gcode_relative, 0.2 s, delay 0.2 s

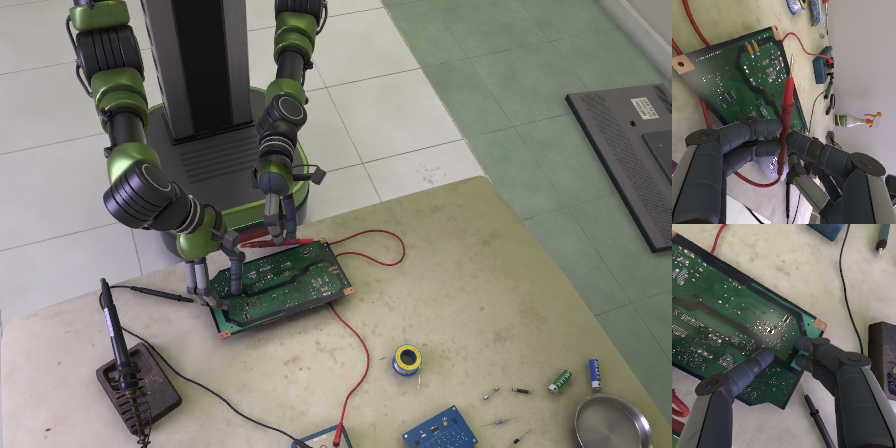R 754 -164 42, 58 13 -80, 54 -80 25, 22, tips 0 -20 146, 12 19 147, -12 19 147. L 711 -56 67, 82 -21 -53, 43 -40 81, 3, tips 0 10 128, 12 -10 130, -12 -10 130. Camera 1222 -238 971, -48 27 -84, 37 92 8

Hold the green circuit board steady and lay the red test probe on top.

T1 G91 G1 X0.0 Y0.0 Z0.0 A0.0 B0.0 C0.0 S31.4
T2 G91 G1 X6.7 Y-0.5 Z-0.4 A4.7 B-1.5 C-6.3 S0.0
